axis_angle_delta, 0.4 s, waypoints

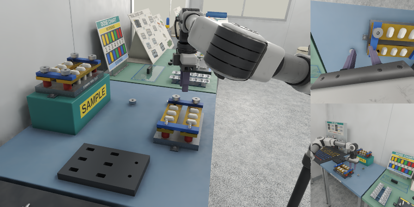R 618 -147 104, -1 0 -100, -22 98 0, 38. Base. Camera 596 683 429, 13 -89 -44, -99 -16 4

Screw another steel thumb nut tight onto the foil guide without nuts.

position: 2.5 -2.6 -1.0; rotation: 0.00 -0.01 1.00 44.5
base: 0.0 0.0 0.0
